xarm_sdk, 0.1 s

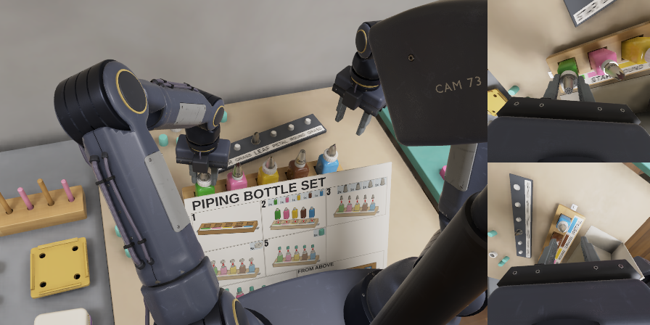R 467 -228 232, 0 0 -100, -86 -51 0, 47. L 479 107 112, 0 -1 -100, -38 -92 1, 34. Base. Camera -133 235 951, 59 -21 -78, -27 -96 5
right.set_servo_cartesian([467.1, -227.9, 232.1, -179.9, 0.2, -59.2])
right.set_gripper_position(362)
left.set_servo_cartesian([479.4, 106.9, 112.5, 179.5, -0.1, -22.6])
left.set_gripper_position(264)
base.move(0.0, 0.0, 0.0)

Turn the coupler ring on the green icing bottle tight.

right.set_servo_cartesian([467.0, -228.0, 232.1, -179.9, 0.2, -59.2])
left.set_servo_cartesian([479.2, 107.4, 111.8, 179.8, 0.3, -49.6])
left.set_gripper_position(0)
